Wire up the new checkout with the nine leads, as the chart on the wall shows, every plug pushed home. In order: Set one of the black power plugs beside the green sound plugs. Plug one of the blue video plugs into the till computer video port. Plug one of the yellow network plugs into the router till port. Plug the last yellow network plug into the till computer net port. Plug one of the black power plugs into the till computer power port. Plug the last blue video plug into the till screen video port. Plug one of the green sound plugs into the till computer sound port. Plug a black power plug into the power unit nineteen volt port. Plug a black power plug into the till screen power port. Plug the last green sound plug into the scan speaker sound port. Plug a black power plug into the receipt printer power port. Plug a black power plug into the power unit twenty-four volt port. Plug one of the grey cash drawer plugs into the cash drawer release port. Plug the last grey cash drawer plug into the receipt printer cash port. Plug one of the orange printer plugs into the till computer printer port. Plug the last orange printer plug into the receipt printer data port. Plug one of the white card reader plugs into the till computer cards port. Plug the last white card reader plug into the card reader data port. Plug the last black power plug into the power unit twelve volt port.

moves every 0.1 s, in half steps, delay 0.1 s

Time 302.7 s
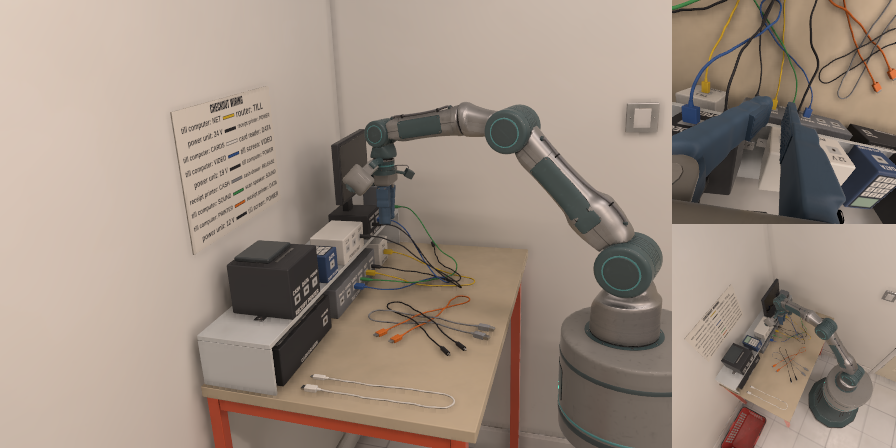C518 R529646682499600495463495407016e606574627

R518498455495472502500
R529496420492450502500
R537496397490436501500
R540496392488430500500
R540498394488432498500
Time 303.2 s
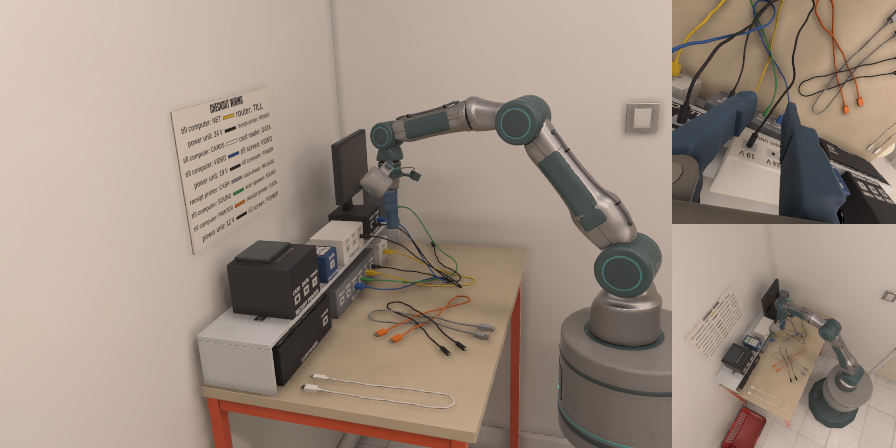C518 R535646665500599489501489401034e613565617

R538500398489434496500
R538506398490434494500
R539518401488434493500
R540530403489434491500
R539542405490434490500
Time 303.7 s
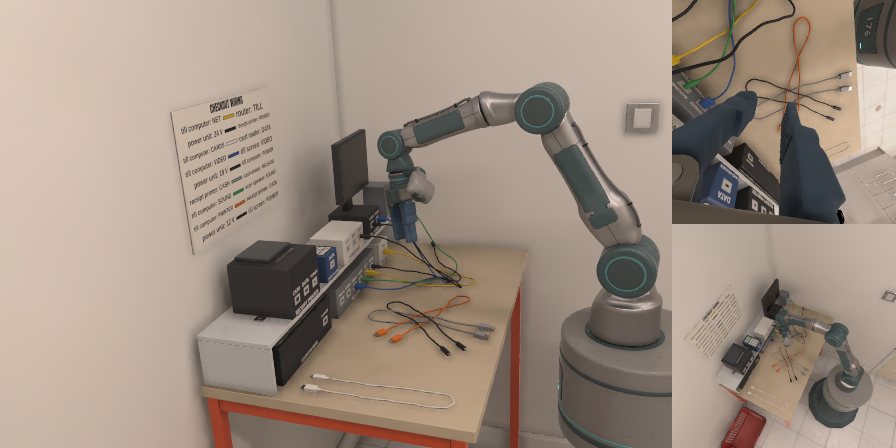C518 R545649638513598483557479420034e618559607

R539548405491434491500
R538550407492434489500
R538548407494434490500
R539550409495436488500
R539550409497436489500
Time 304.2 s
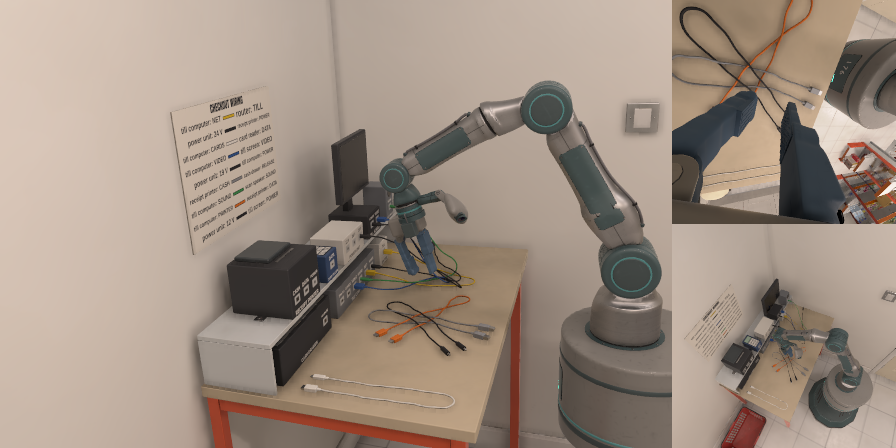C518 R554662614530595491589468468034e617558597

R538550411498434487500
R535550412500436488500
R533552420500442488500
R529554431500450491500
R521548454500466496500
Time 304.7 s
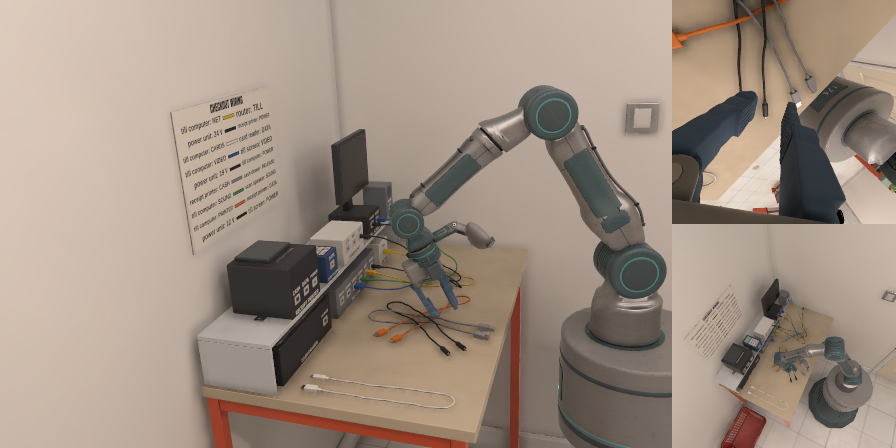C518 R563676592540591511588458521034e612560584

R512536475499482497500
R507518492498494499500
R503506499
hold
hold
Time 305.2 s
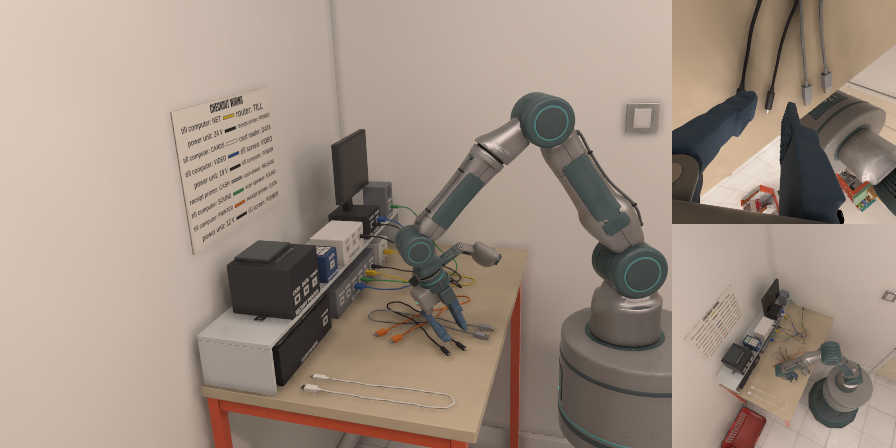C518 R565683587541590516584456532034e609561582

hold
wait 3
R503506502500498500479
R505516503
R507532504500496500500
R509540505500496500500
